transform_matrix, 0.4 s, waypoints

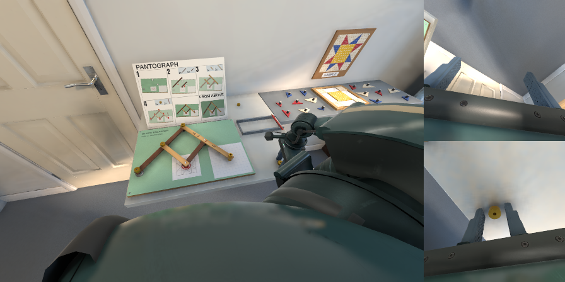R 206 -468 14, 0 0 -100, 78 -63 0, 36. L 415 379 329, 0 0 -100, 0 100 0, 110. Base. Head -35 49. Camera 94 -44 528, 54 -37 -75, -57 -82 0
right matrix: 0.629 0.777 -0.003 0.206 0.777 -0.629 -0.004 -0.468 -0.005 0.000 -1.000 0.014; gripper: 0.036
left matrix: -1.000 -0.001 0.003 0.415 -0.001 1.000 0.002 0.379 -0.003 0.002 -1.000 0.329; gripper: 0.110
base: 0.000 0.000 0.000
head: -0.604 0.851

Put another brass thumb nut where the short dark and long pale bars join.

right matrix: 0.629 0.778 0.002 0.206 0.778 -0.629 0.003 -0.468 0.004 0.000 -1.000 0.014; gripper: 0.000
